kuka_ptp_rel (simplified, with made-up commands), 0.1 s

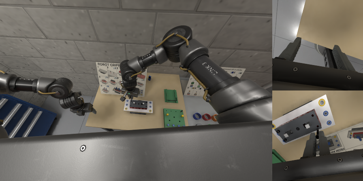R joints 88 -7 -120 94 -60 -4 -151, 427 15 169, 0 0 -100, 33 94 0, 8. L joints 82 49 -123 127 -60 -27 -17, 336 317 151, 0 0 -100, 0 -100 0, 76. Torso joints 914. Base. Camera 117 -4 794, 51 -3 -86, -6 -100 0

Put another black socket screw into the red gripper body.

R: PTP_REL {A1 -0.49, A2 -0.20, A3 -0.28, A4 -0.41, A5 0.20, A6 -0.29, A7 -0.17}
R: GRIP(0.3)
